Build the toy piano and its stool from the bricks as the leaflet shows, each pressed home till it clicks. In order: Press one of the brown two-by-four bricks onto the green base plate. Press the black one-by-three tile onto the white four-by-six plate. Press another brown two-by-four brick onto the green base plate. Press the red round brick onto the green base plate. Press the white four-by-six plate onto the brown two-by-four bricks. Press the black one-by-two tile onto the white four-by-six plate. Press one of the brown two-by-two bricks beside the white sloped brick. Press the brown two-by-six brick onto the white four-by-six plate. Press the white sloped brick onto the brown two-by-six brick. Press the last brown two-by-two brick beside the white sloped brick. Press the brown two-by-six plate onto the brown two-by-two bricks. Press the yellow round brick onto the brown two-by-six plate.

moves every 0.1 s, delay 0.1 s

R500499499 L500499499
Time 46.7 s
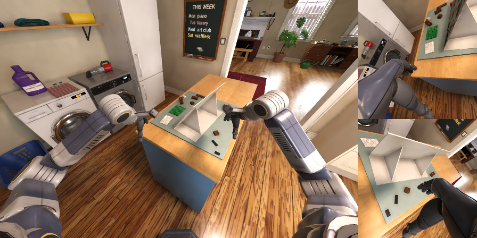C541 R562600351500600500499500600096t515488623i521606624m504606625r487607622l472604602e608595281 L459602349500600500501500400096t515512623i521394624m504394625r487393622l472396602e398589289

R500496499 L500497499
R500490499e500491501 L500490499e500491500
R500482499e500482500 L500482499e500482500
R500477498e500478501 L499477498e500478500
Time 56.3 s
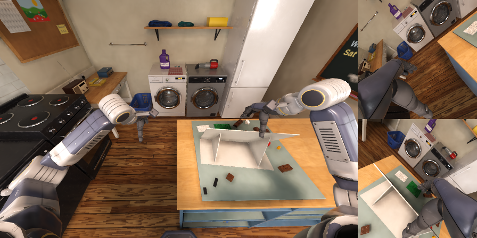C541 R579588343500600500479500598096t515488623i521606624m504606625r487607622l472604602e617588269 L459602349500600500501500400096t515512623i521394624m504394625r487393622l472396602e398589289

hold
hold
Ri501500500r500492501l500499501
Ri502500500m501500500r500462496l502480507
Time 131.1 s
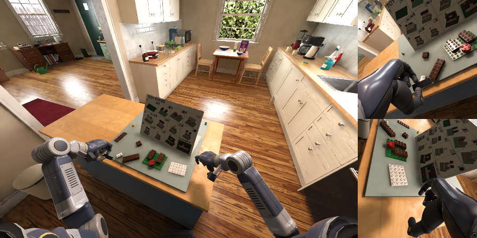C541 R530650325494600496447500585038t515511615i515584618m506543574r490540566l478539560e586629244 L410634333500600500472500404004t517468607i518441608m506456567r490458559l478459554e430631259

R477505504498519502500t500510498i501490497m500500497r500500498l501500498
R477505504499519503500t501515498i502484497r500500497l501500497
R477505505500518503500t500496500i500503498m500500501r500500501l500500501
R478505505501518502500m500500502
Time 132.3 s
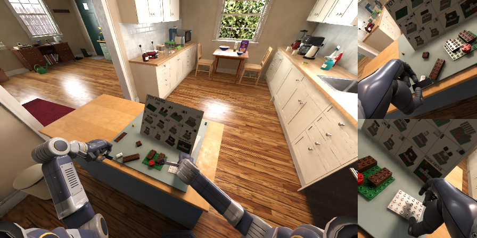C541 R500657332482598505524500597037t515511613i515583614m506543574r490540566l479539560e566633261 L410634333500600500472500404004t517468607i518441608m506456567r490458559l478459554e430631259

R497500499
R500500499500500501500
hold
hold
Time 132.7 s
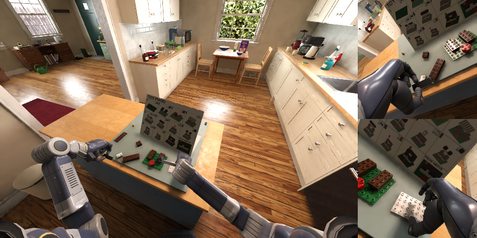C541 R499657332481598505526500597037t515511613i515583614m506543574r490540566l479539560e566632263 L410634333500600500472500404004t517468607i518441608m506456567r490458559l478459554e430631259

R500505501
R498514503
R498518503
R499517502e501501497
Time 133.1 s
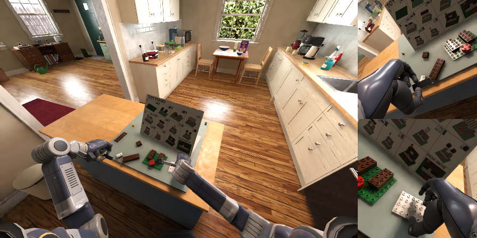C541 R499663333481598505526501597037t515511613i515583614m506543574r490540566l479539560e565633262 L410634333500600500472500404004t517468607i518441608m506456567r490458559l478459554e430631259

R501516500e502501496
R501515499
R501511499
hold
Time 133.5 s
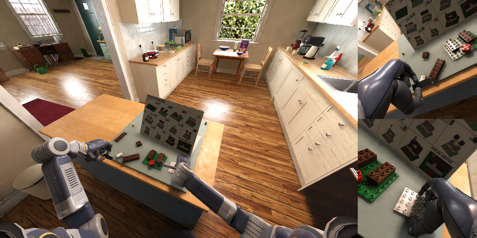C541 R498668334480598505526500597038t515510613i515584614m506543574r490540566l479539560e565633260 L410633333500600500472500404004t517468607i518441608m506456567r490458559l478459554e430631260

R501503499500500500500t500504500i500496500
Rt499506499i500493499m500500498r500500498l500500498
R501502499m500500497r500500497
R501498499l500500497
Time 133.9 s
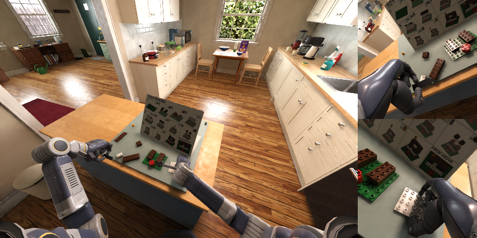C541 R499668334480598505525500597036t516512612i515582613m506543572r490540564l479539558e565633260 L410634333500600500472500404004t517468607i518441608m506456567r490458559l478459554e430631260

R501494499m500500497r500501498l500501498 L501499499
R501491499
R501487499
R501480499t501506499i501494499m500500499r499500498l500500499
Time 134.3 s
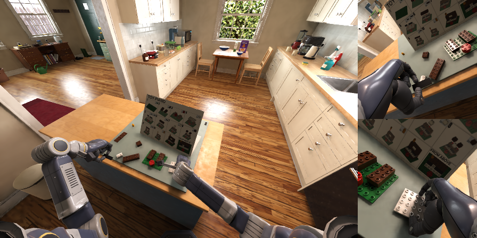C541 R499665334481598505526500597035t515512612i515581614m506544570r491541563l478540556e565633261 L410633333500600500472500404004t517468607i518441608m506456567r490458559l478459554e430631259

R500474499t501507499i501493499m500500498l500500498
R500470499t501508499r500500498
R501473499i501491498m500501498r500501498l501501498
R501484499t500509499m500501498e502495512
